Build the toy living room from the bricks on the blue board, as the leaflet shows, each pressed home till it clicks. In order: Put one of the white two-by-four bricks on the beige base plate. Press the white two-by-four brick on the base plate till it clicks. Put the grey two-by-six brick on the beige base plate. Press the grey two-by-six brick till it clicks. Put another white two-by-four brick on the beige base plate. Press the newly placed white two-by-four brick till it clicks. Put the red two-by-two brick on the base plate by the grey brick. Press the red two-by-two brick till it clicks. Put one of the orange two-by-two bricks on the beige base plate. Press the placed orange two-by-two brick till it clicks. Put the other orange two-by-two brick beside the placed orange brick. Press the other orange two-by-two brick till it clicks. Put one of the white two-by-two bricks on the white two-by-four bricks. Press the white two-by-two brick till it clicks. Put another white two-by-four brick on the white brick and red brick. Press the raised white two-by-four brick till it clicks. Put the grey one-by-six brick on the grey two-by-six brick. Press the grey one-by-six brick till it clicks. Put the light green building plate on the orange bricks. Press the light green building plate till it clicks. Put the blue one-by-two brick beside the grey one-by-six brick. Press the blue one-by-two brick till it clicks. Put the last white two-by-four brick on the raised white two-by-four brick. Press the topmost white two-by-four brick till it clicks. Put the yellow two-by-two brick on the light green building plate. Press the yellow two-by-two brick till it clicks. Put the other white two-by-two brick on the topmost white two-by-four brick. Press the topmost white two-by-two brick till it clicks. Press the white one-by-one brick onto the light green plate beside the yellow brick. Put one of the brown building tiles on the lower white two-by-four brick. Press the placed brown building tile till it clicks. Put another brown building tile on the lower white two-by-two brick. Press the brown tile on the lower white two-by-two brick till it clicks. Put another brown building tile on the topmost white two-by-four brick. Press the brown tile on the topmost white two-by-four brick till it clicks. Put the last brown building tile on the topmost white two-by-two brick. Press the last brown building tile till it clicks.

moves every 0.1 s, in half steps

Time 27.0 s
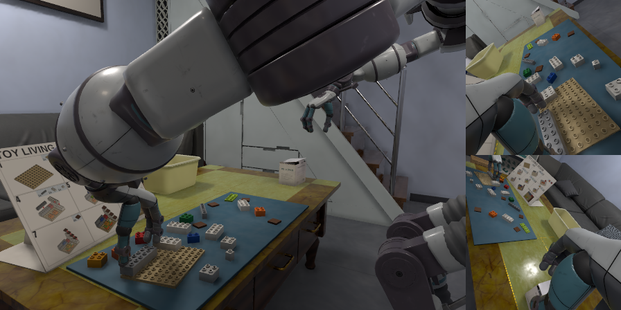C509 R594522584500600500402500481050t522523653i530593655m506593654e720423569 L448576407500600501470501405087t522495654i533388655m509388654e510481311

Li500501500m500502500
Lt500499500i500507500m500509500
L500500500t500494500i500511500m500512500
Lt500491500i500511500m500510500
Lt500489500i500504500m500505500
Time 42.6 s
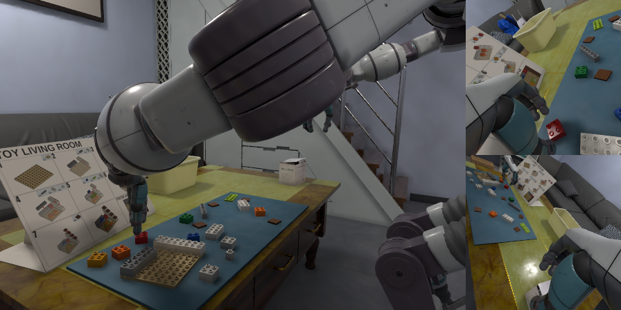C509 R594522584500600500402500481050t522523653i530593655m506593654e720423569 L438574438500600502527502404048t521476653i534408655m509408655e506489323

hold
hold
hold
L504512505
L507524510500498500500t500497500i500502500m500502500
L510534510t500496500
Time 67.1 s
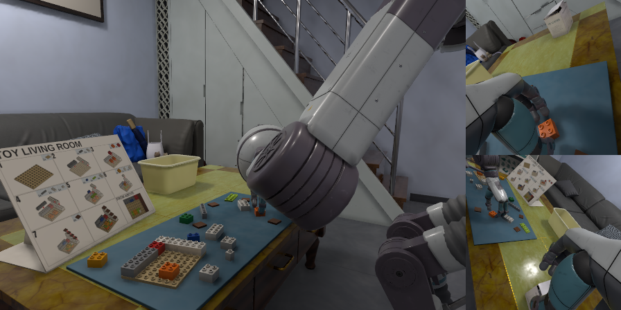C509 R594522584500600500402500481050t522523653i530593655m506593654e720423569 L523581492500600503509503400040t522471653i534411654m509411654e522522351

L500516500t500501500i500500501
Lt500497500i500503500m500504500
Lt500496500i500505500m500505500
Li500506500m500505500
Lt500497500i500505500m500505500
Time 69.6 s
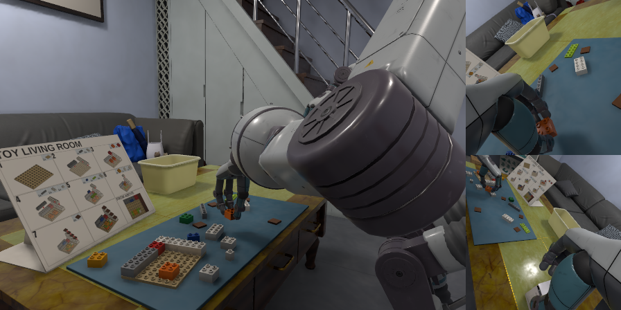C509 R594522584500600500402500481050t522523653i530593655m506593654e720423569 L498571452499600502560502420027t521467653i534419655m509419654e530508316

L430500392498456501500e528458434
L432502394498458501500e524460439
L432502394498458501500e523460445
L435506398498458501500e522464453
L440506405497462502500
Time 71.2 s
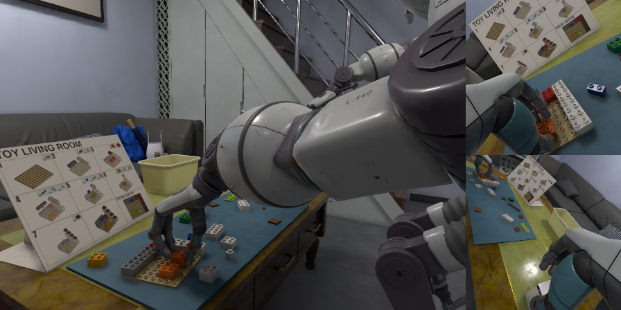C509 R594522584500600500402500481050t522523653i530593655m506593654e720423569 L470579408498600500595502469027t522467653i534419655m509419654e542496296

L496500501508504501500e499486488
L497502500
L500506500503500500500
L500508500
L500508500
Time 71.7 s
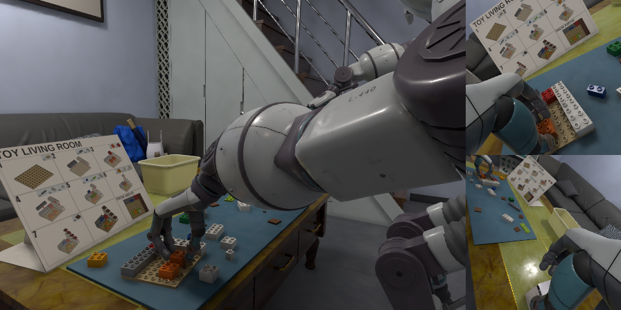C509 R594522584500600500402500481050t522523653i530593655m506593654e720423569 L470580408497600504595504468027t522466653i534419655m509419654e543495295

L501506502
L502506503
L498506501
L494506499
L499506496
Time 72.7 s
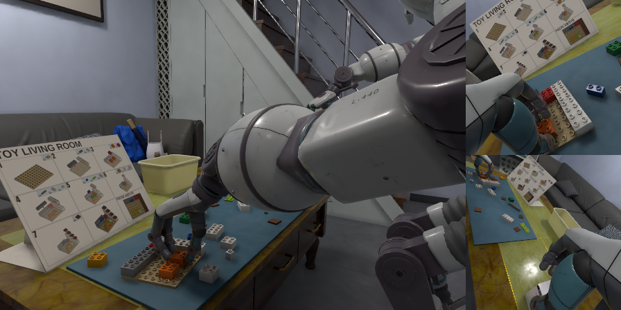C509 R594522584500600500402500481050t522523653i530593655m506593654e720423569 L470580408497600504595504468028t522467653i534419655m509419654e543496295

L497504500
L500500500t500500499i500499500
L502486503497498500500t501500500i500498500m500498500
L505476506494496499500t500498500i500501500m500501500
L505474506494498499500t499500501m500501500
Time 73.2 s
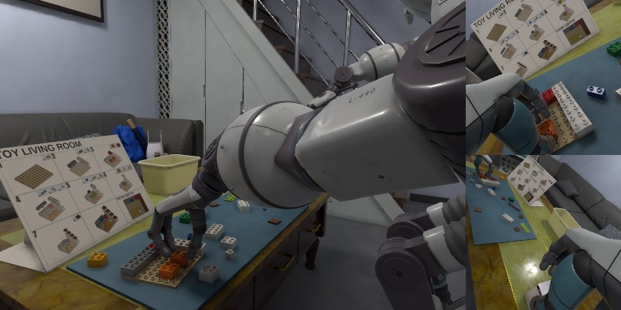C509 R594522584500600500402500481050t522523653i530593655m506593654e720423569 L470578409497600503595503469031t523468653i534417655m509417654e542496296

L502482503t499496499i499503499m500502499
Lt499499500i500499500m500499500
L500496500i500499500
hold
Lt500498500i500504500m500503500
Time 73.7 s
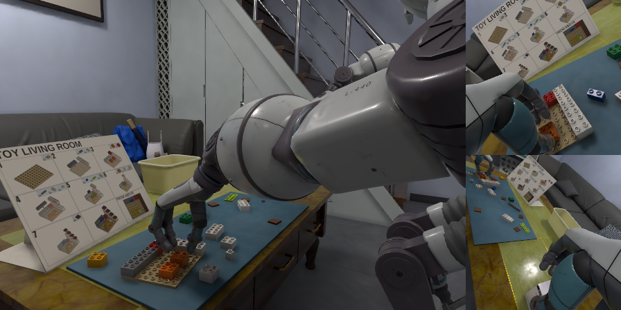C509 R594522584500600500402500481050t522523653i530593655m506593654e720423569 L471575409498600501595503469029t521467653i534418655m509418654e541495296

Lt500496500i500505500m500505500
Lt500496500i500505500
Lt500496500i500505500m500505500
Lt500496500m500504500
hold
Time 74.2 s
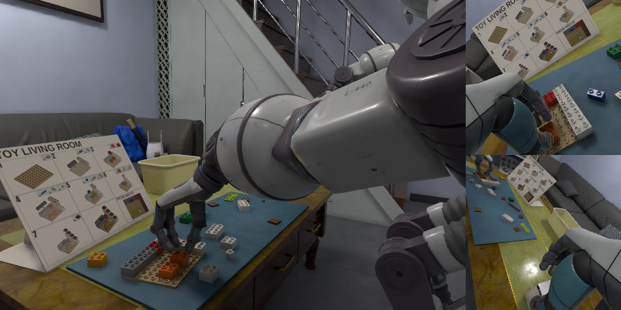C509 R594522584500600500402500481050t522523653i530593655m506593654e720423569 L471575409498600501595503469017t522462653i534425655m509424654e541495296

Lt499500500m500501500
Lt500497499i500503499m500502499
Lt500498500i500500499m499500500
L500502500t500498500i500501500m500501500
L500504500t500496499i499502499m500502499
L500506500t500493498i499504499m500504498
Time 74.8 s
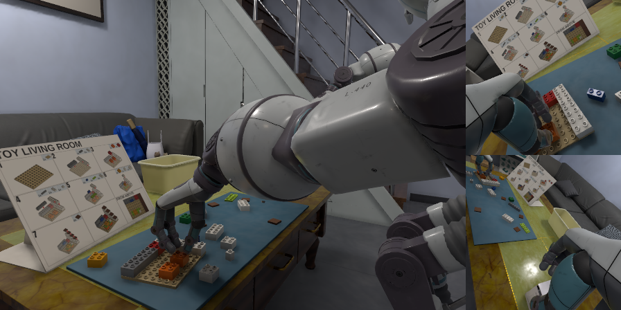C509 R594522584500600500402500481050t522523653i530593655m506593654e720423569 L471576409498600501595503469011t522458653i534427654m509426654e542495296

L500508500t500501500i500499500m500499500
L500512500t500503501
L500514500m500496502
L503516500
L504520499t500498500i500501500m500500501e502506503
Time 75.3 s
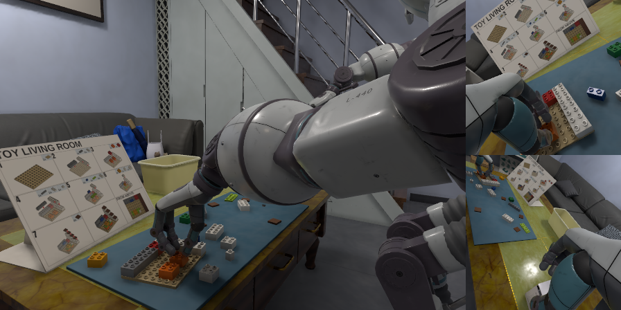C509 R594522584500600500402500481050t522523653i530593655m506593654e720423569 L470577409497600501595503469011t521458653i534426654m509427653e542497296

L504524499t500496499e502506503
L506528498
L506530498t501495499i500501500
L506532498t501494499i500501500m500498503
hold
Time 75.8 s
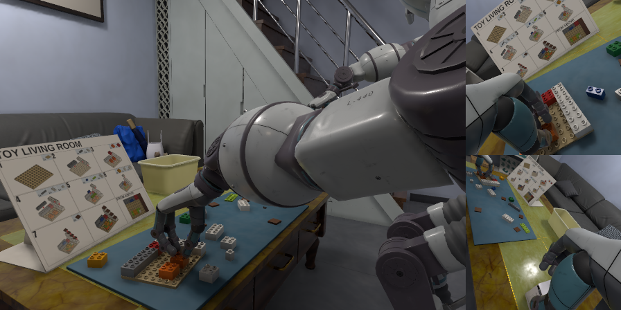C509 R595522584500600500402500481050t522523653i530593655m506593654e720423569 L470578409496600501595504469009t520458653i534428654m508430650e542497297

Lt501495499
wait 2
L505516496
L503500498t502498500i500499500m501496504
L503484500500502497500t501502500i500497500m501495503
L505470504500510497500t501504501m501494503
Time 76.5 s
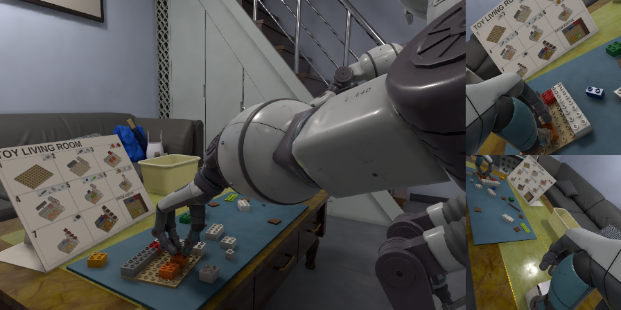C509 R594522584500600500402500481050t522523653i530593655m506593654e720423569 L471577409497600501595503468009t521456653i534427654m509427653e542496296

L514464515500530500500t500507500i500494500m500493501
L524466525500548500500t500509500i500492500m500491500
L530476530499558498500t500511500i500489500m500490500
L532484529500562497500t500512500i500488500m500489500
L532492529500564497500t500510500i500490500m500491500
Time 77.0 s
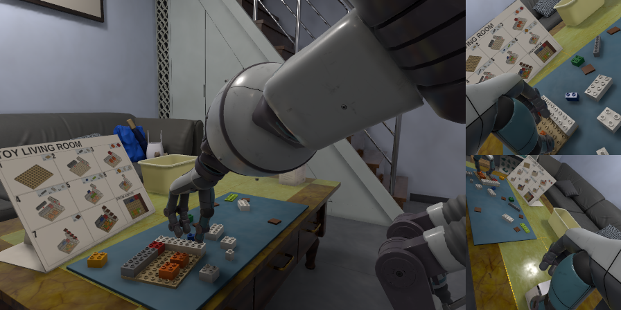C509 R594522584500600500402500481050t522523653i530593655m506593654e720423569 L477570415498600500575502434035t521469653i534414654m509414654e531480292

L532496529500564497500m500494500
L531498531500564497500
L531498531502562496500
L532498529503562498500
L533500530503564498500
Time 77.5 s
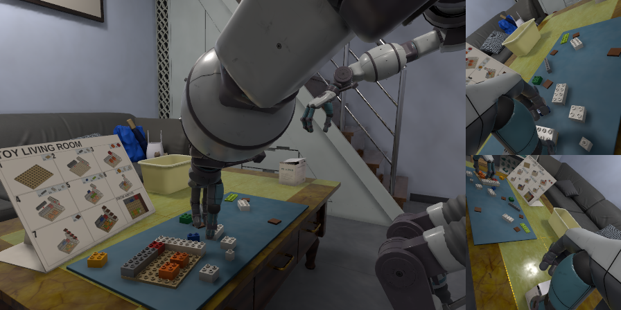C509 R594522584500600500402500481050t522523653i530593655m506593654e720423569 L485569422499600501530502405047t521476653i534408654m509408654e520470296

L533502530500564497500
L531504531500562497500
L531508531500562497500
L531512531500562497500
L525520523500548497500
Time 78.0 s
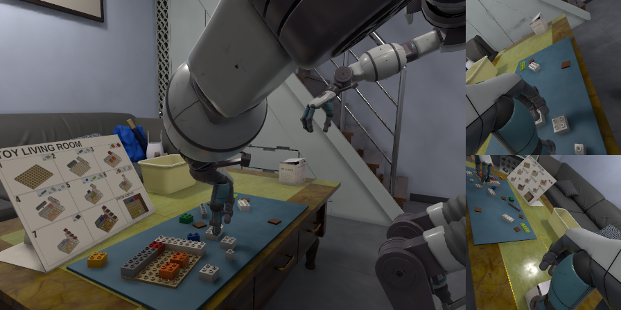C509 R594522584500600500402500481050t522523653i530593655m506593654e720423569 L493571430500600502476502403047t521476653i534408654m509408654e513475304

L518524517502532499500
L509520508502516499500
hold
hold
hold
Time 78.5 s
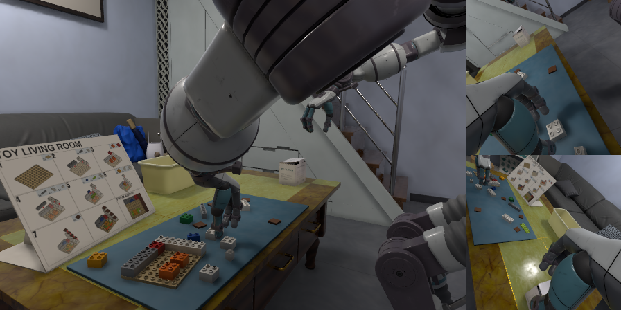C509 R594522584500600500402500481050t522523653i530593655m506593654e720423569 L495574432501600503462503408047t521476653i534408654m509408654e512480308

L507510500
L514522502t500498500i500501500m500502500
L514532502t500499500i500500501m499500500
L507532502t500496500i500501500m500501500
L503530500t500499500m500501500
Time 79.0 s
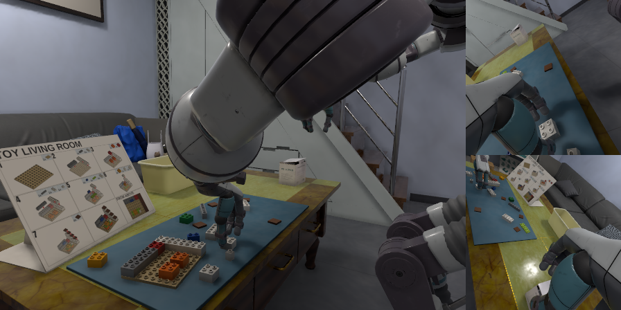C509 R594522584500600500402500481050t522523653i530593655m506593654e720423569 L497580433501600503462503408044t521474653i534408655m509409654e513483309

L501526502t500501500m501500500
L500516500t500497500i500503500m500502500
L500506500t500499500i500501500m500501500
Lt500499500i500499500
Lt500496500i500501500m500503500
Lt500498500i500503500
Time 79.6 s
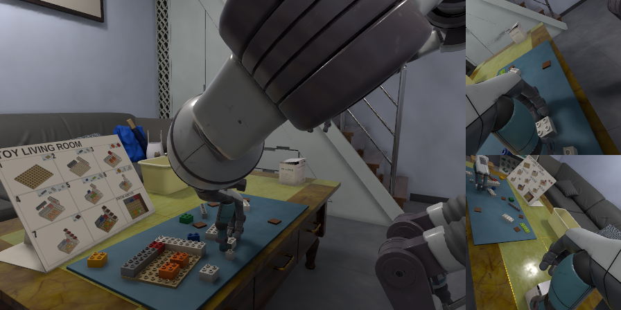C509 R594522584500600500402500481050t522523653i530593655m506593654e720423569 L497583433501600503462503408040t521471653i534410654m509412654e514485310

Lt500496500i500504500m500505500
Lt500497500i500504500m500505500
Lt500497500i500504500m500505500
Lt500497500i500504500m500505500
Lt500497500i500504500m500505500
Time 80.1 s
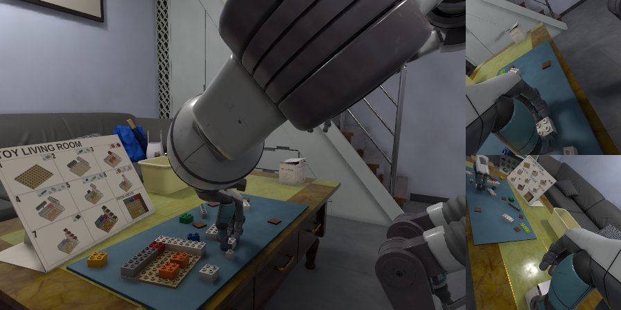C509 R594522584500600500402500481050t522523653i530593655m506593654e720423569 L497583433501600503462503408030t522467653i534416654m509418655e514485310

Lt500501500i500504500m500499500
Lt500499500i500499500m500501500
Lt500495499i500501500m500502499
Lt500491498i500502499m500505498
Lt501490498i499504499
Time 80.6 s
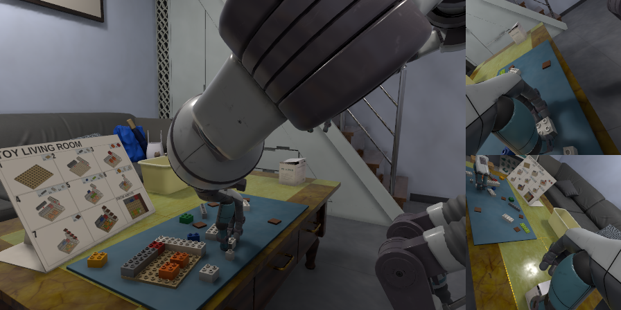C509 R594522584500600500402500481050t522523653i530593655m506593654e720423569 L497583433501600503462503408028t522467653i534417654m509419654e514485310

L500498500
L500484500i499504499m499505499
L497466500t500491498
L490452497500498500500
L478450494
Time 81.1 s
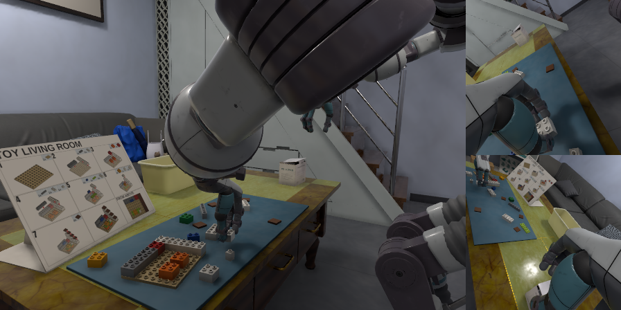C509 R594522584500600500402500481050t522523653i530593655m506593654e720423569 L496576432501600503463503407027t522466653i533418654m509419655e513482308

L458456487499496498500
L438464482499494498500e488470494
L422480477500494500500e489478498
L413492475500494500500e490488503
L422504477500494500500
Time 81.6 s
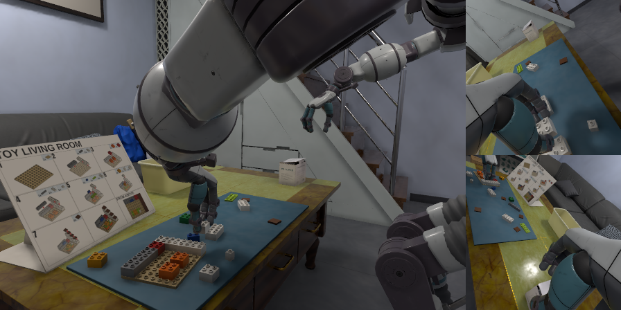C509 R594522584500600500402500481050t522523653i530593655m506593654e720423569 L479570427501600503467503406027t522466653i533418654m509419655e511476307

L438510482500494500500
L462518489
L480522493
L493518498
hold
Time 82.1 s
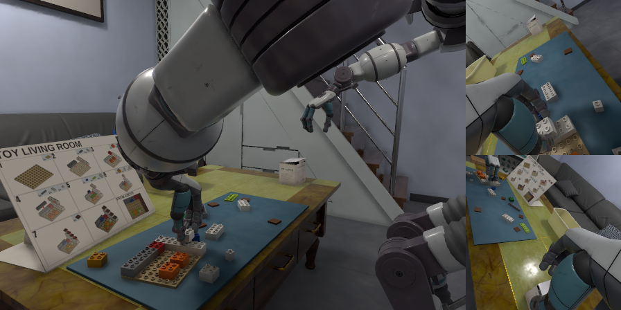C509 R594522584500600500402500481050t522523653i530593655m506593654e720423569 L471574424501600503469503405027t522466653i533418654m509419655e510478309

hold
hold
L500502500500504503500
L500506500500508503500
L501508502501508502500
L500508500
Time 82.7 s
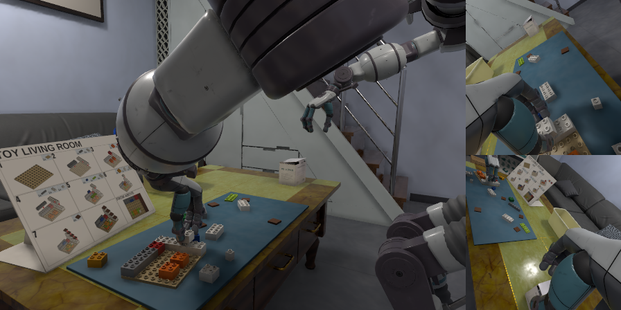C509 R594522584500600500402500481050t522523653i530593655m506593654e720423569 L471575425500600503465503406027t522466653i533418654m509419655e510479310

L500508500
L500508500
L503506500
L504502499
L502504503
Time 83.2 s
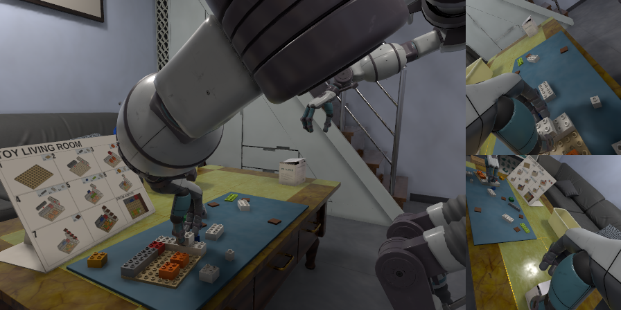C509 R594522584500600500402500481050t522523653i530593655m506593654e720423569 L472576425500600503465503406027t521466653i533418654m509419655e510480310

L499504506
L495504504
L493504498
L496504495
L501504494t500493499i500502500m500504499
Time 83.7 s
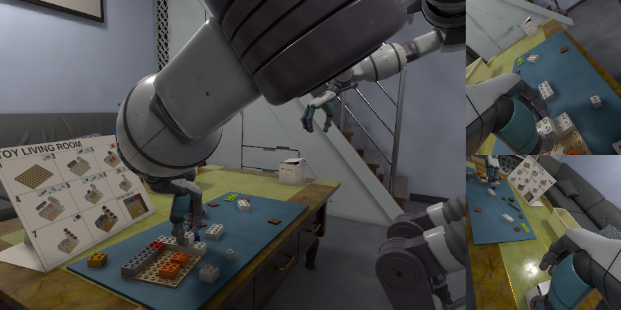C509 R594522584500600500402500481050t522523653i530593655m506593654e720423569 L471576425500600503465503406027t522466653i533418654m509419655e510480310

Lt500498500i500501500m500502500
L500502500t500501500i500501500m500501500
Li500500499m500500499
L500498500500498500500t500502500m500499500
L502486499499494498500i500499500m500499500
L503472498498490497500t500498500i500499501m500501500
